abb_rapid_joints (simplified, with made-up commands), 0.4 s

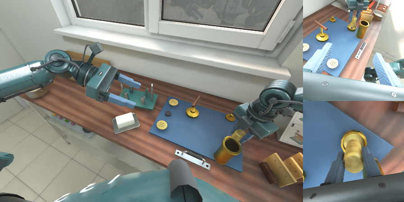R joints 103 57 -119 112 -90 71 -67, 417 -262 81, 0 0 -100, -86 -50 0, 32. L joints 64 72 -63 122 -47 48 -56, 386 122 253, 7 -90 -42, -100 -8 0, 78. Torso joints 382. Base. Camera 110 15 513, 70 13 -70, 18 -98 0
T_ROB_R: MoveAbsJ [102.7,56.7,-118.7,111.8,-89.9,70.5,-66.9], v10, fine, tool0;
T_ROB_R: g_MoveTo 31.7;
T_ROB_L: MoveAbsJ [63.7,71.8,-63.5,121.7,-47.1,47.5,-56.0], v10, fine, tool0;
T_ROB_L: g_MoveTo 78.0;
Set_torso [382.2];
Set_base [0.0,0.0,0.0];

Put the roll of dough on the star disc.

T_ROB_R: MoveAbsJ [102.1,56.6,-118.9,111.6,-90.5,70.0,-66.8], v10, fine, tool0;
T_ROB_R: g_MoveTo 30.7;
Set_base [-0.2,-0.1,0.0];
